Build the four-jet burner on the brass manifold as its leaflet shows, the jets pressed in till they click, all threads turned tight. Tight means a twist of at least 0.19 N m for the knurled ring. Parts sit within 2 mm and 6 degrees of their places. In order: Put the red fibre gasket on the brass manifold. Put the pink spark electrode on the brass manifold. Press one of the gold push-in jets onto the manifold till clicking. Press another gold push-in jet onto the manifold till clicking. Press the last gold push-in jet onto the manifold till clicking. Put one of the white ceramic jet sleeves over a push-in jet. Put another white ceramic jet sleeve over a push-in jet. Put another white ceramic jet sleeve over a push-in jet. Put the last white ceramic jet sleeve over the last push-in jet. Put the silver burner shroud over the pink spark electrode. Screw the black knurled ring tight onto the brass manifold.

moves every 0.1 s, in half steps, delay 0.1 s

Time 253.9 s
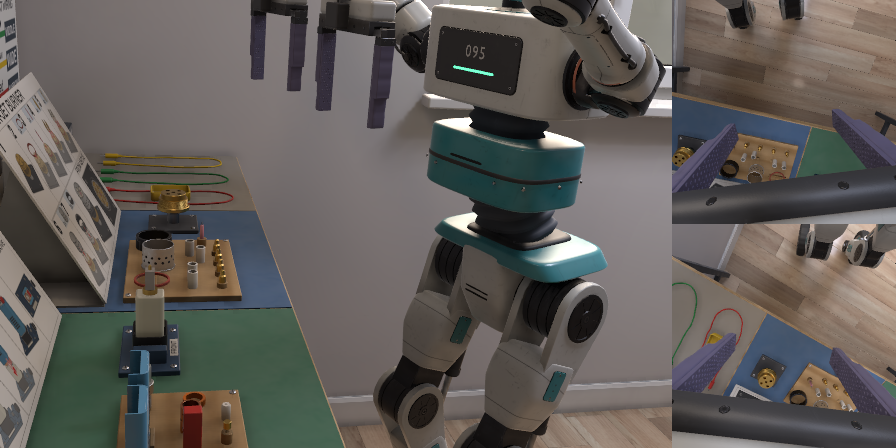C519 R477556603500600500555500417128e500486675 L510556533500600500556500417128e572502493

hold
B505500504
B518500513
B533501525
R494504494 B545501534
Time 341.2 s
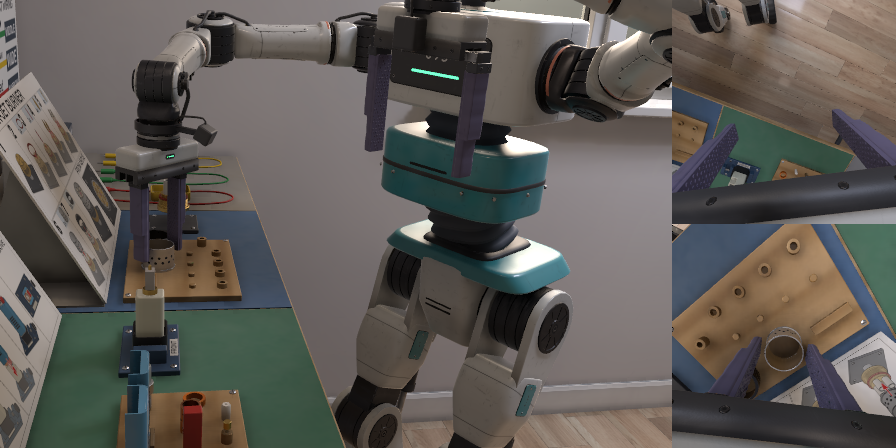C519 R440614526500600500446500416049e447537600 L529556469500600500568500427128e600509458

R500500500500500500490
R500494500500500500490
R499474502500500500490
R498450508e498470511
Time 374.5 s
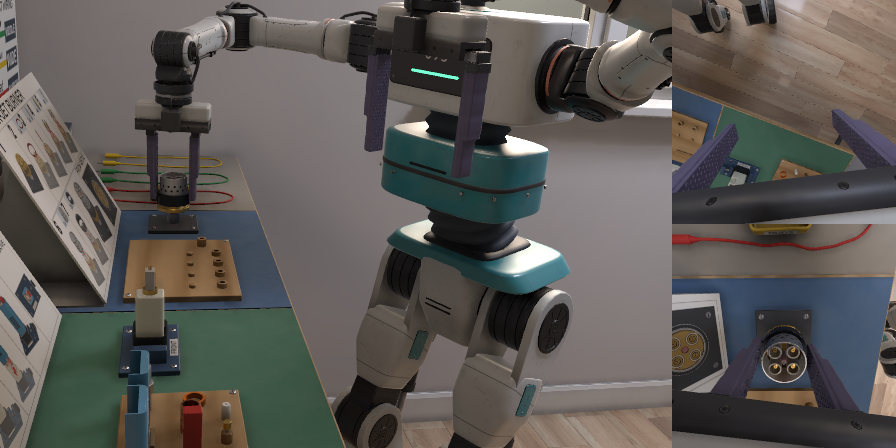C519 R434608582500600500600500505059e453535655 L529556469500600500568500427128e601509458

hold
hold
hold
R500500500500476500500
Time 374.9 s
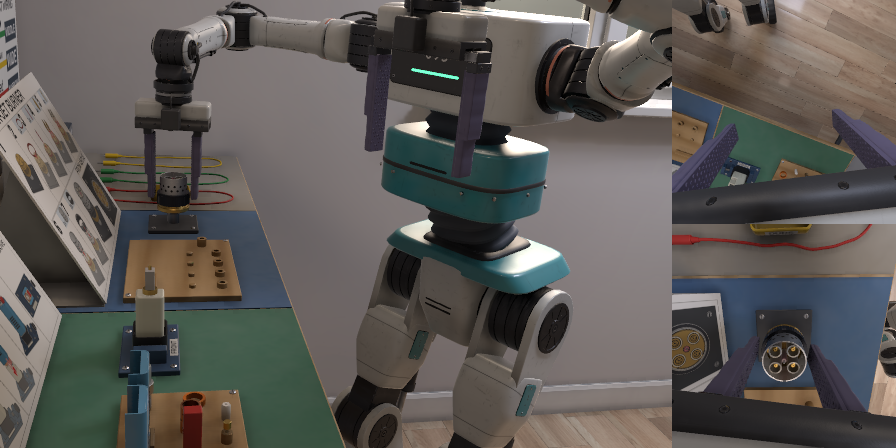C519 R434608582500600500600500505066e453535655 L529556469500600500568500427128e601509458

R500500500500434500500
R500500500500406500500
R500502500500400500500e501496498
R500502500500398500500
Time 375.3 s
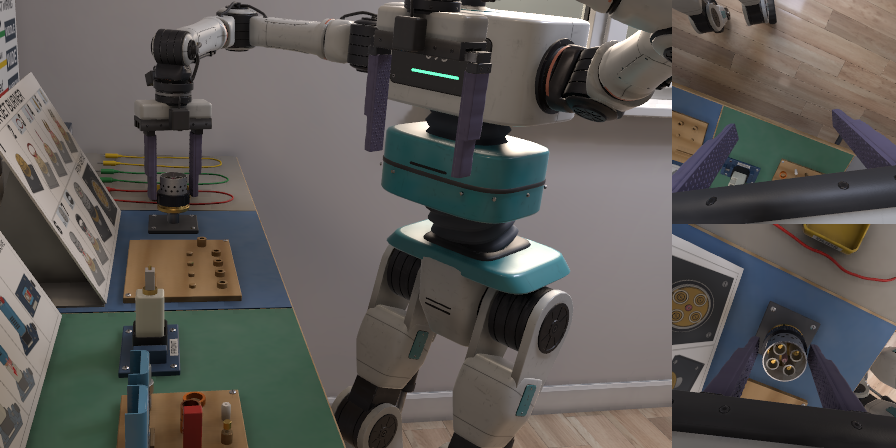C519 R434608582501600500578500563066e453535655 L529556469500600500568500427128e601509458

R500500500499398502500
R502500501499398502500
R500500500500398500500
R500500500500398500500e499494497 Le499500502
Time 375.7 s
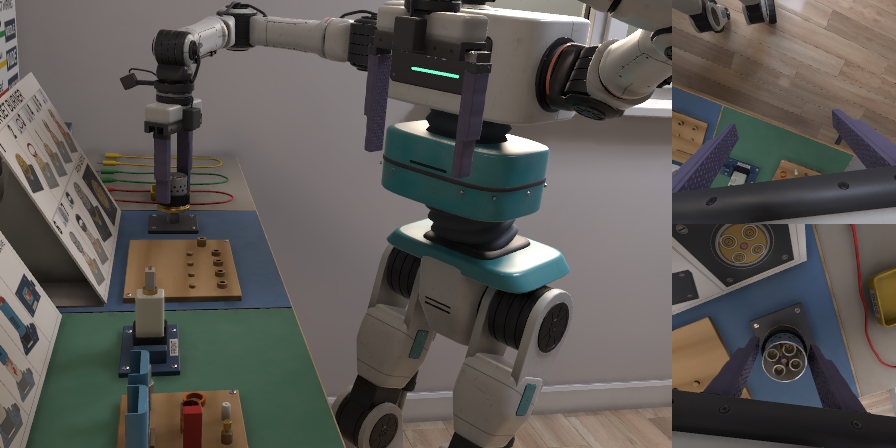C519 R434608582500600500510500599066e453535655 L529556469500600500568500427128e601508458

R500500500500398500500
R500498500500422500500
R500500500500464500500
hold
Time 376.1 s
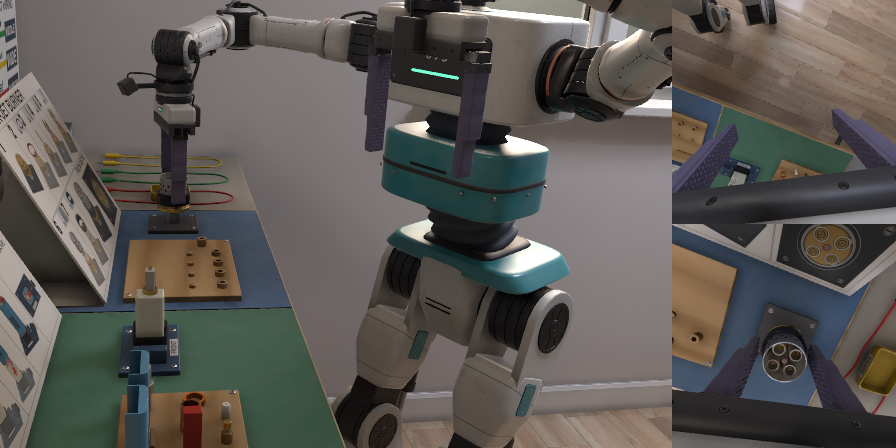C519 R434608582500600500456500590066e453535655 L529556469500600500568500427128e601509459

R500500500500500500500
hold
R500500500500500500460
R500500500500500500460
R500500500500500500460
R500500500500500500460
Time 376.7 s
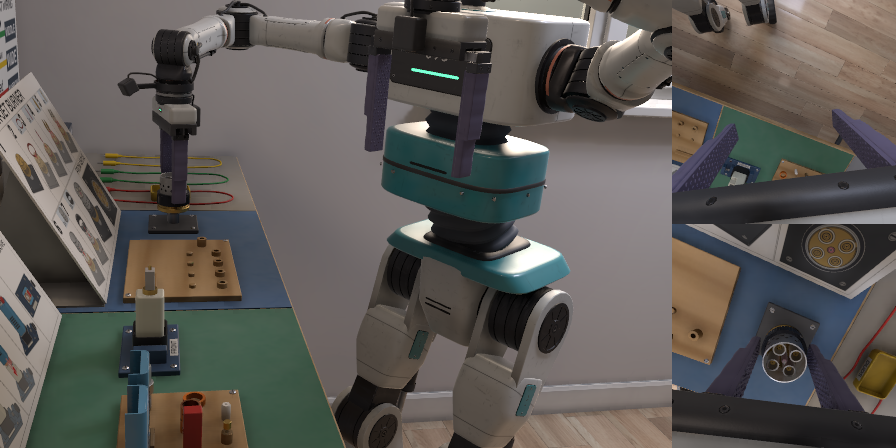C519 R434608582500600500456500590059e453535655 L529556469500600500568500427128e601509459

R500500500500500500490
R500500500500500500490
R500500500500520500490
R500500500500556500500
R500500500500578500500
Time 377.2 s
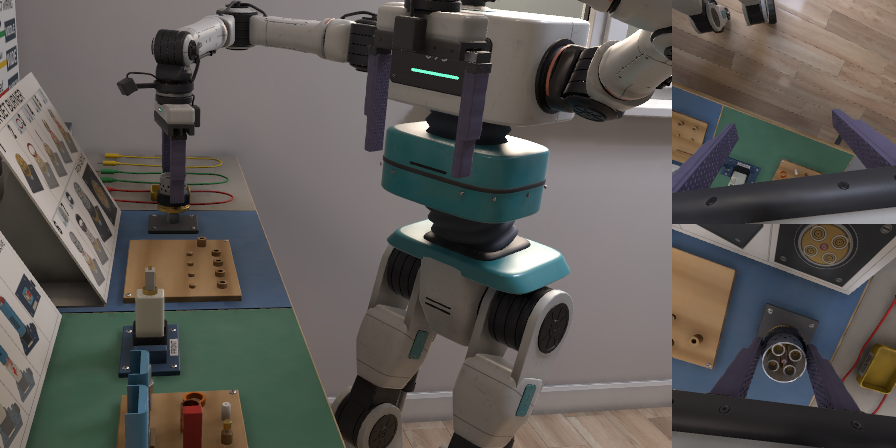C519 R434608582500600500475500597058e453535655 L529556469500600500568500427128e601509459

R500500500500584500500
R500500500500586500500
R500500500500586500500
R500500500500584500500e500494500 Le500502500
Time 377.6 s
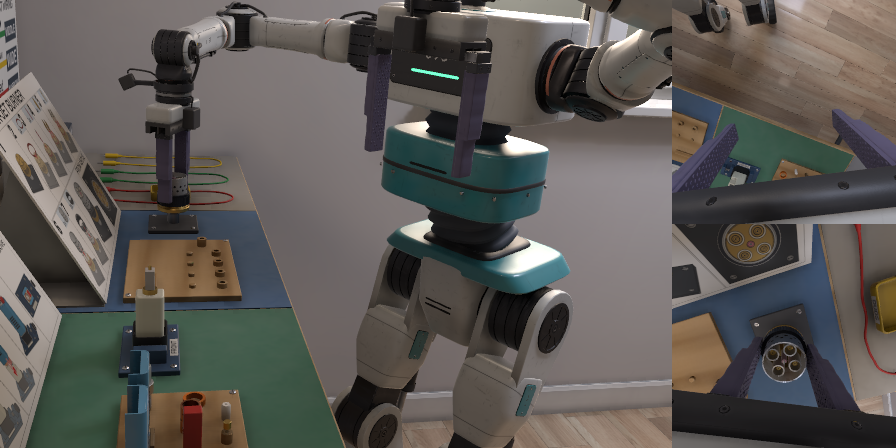C519 R434608582500600500539500592058e453536655 L529556469500600500568500427128e601509459

R500500500500582500500
R501500498500576500500
R501500498500568500500
R501500498500558500500
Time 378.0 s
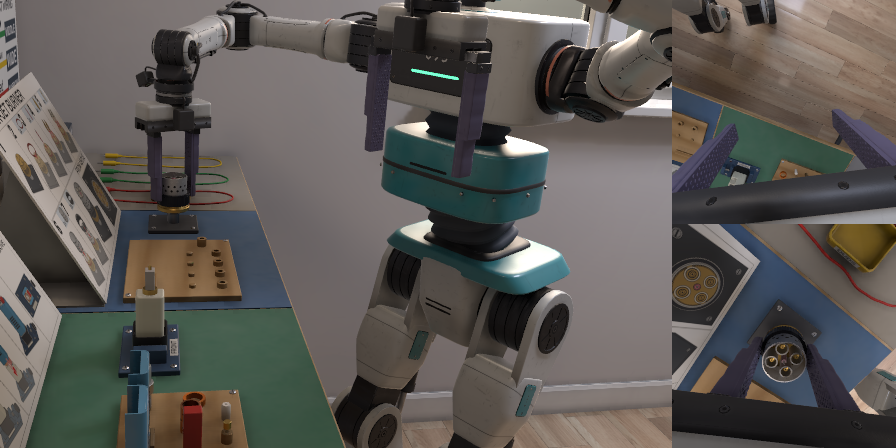C519 R434608582500600500583500556058e453535655 L529556469500600500568500427128e601509459

R500500500500548500500
R500500500500534500500
hold
R500500500500506500500
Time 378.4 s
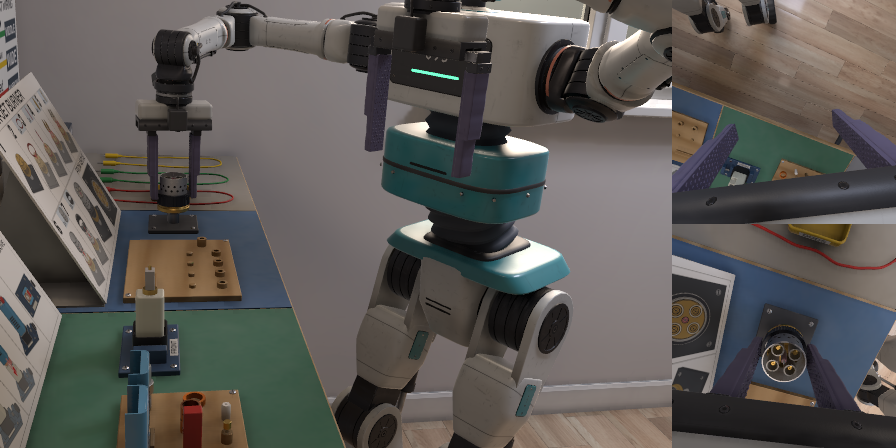C519 R434608582500600500594500535059e453535655 L529556469500600500568500427128e601509459

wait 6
R500502500500502500518
hold
hold
hold
hold
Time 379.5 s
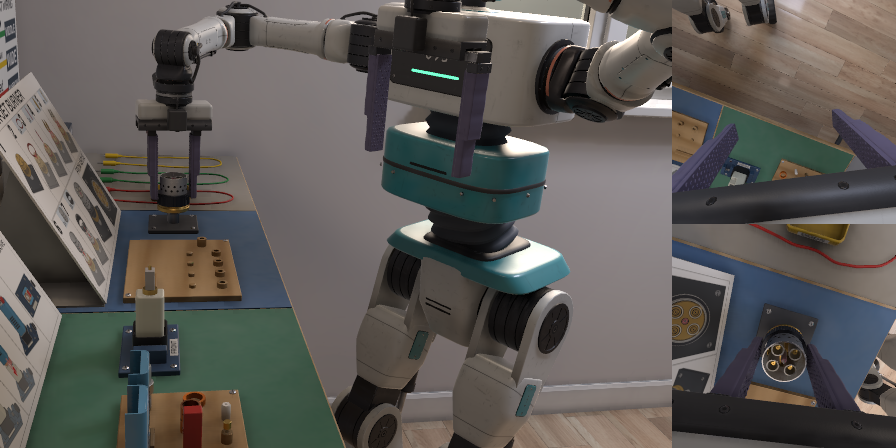C519 R435608582500600500594500534076e453535655 L529556469500600500568500427128e601509459

hold
R500488500
R500472500
R500452500
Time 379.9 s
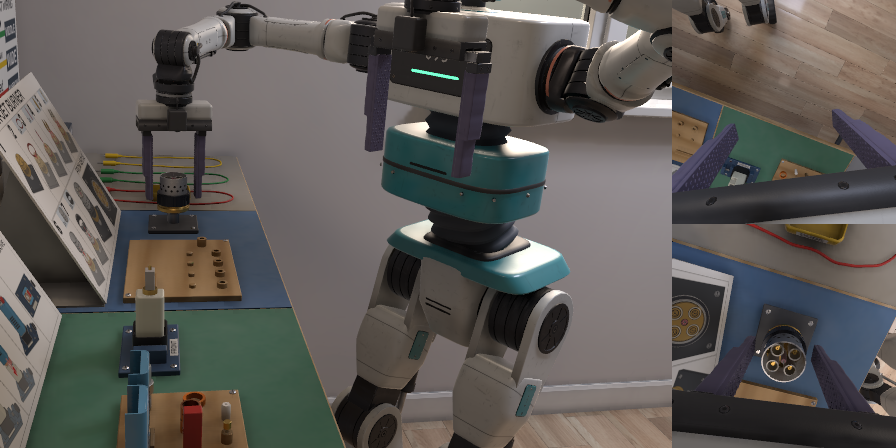C519 R434606582500600500594500533076e453535655 L529556469500600500568500427128e601509459

R500432500
R500424500
R500428500e499476495
R500440500
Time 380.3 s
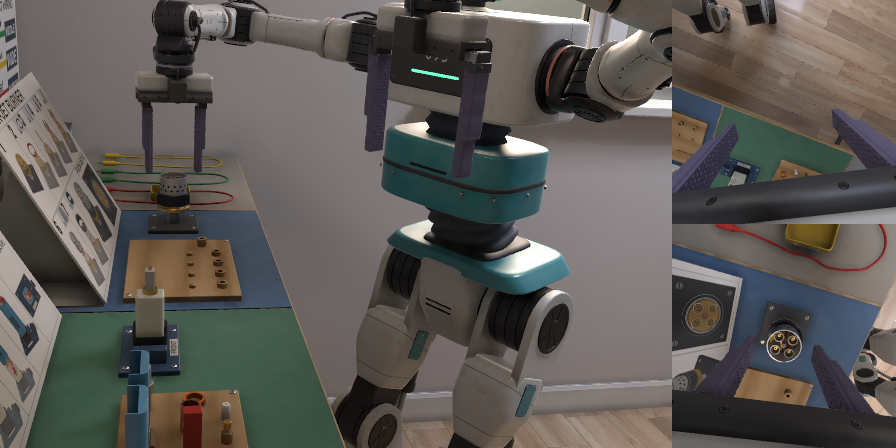C519 R435592582500600500594500533076e453531655 L529556469500600500568500427128e601509459

R500456500
R500474500
hold
hold
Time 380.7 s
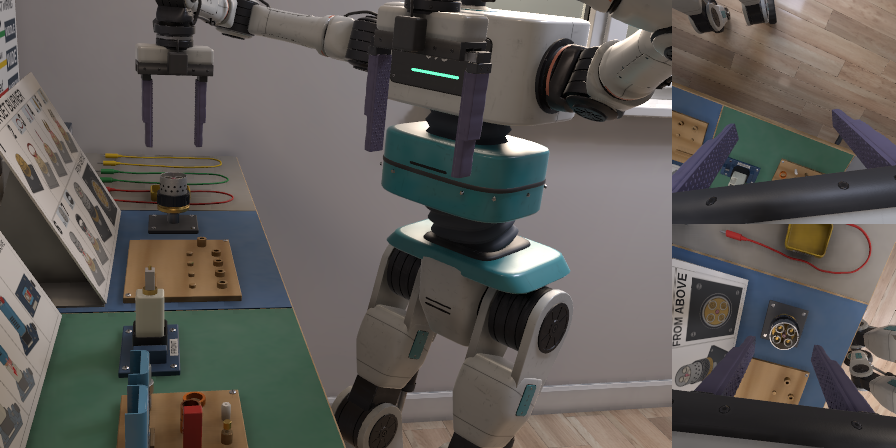C519 R434583582500600500594500533076e453529654 L529556469500600500568500427128e601509459

hold
hold
hold
hold
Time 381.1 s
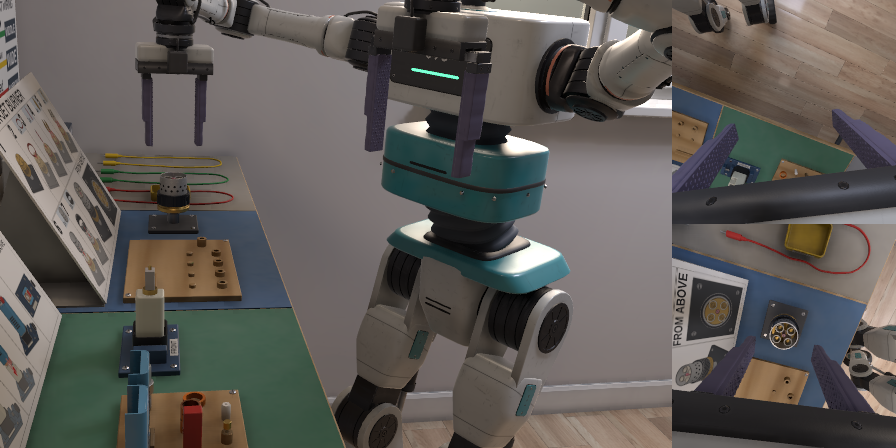C519 R434583582500600500594500533076e453529654 L529556469500600500568500427128e601509459

hold
hold
hold
hold
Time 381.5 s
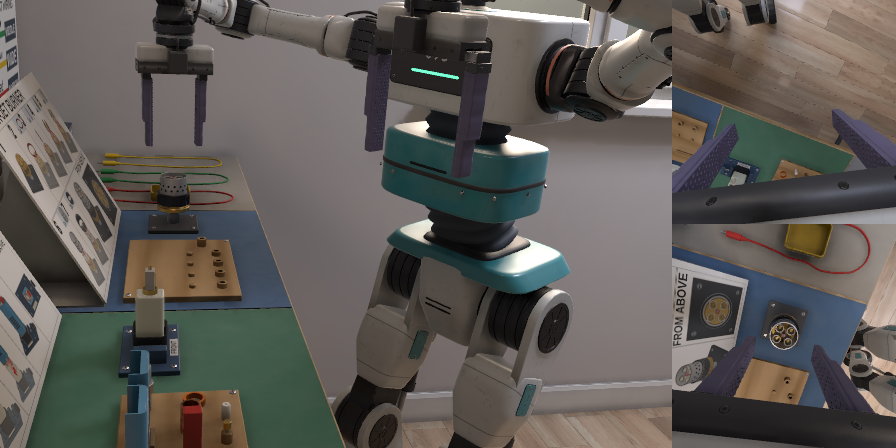C519 R434583582500600500594500533076e453529654 L529556469500600500568500427128e601509459

done
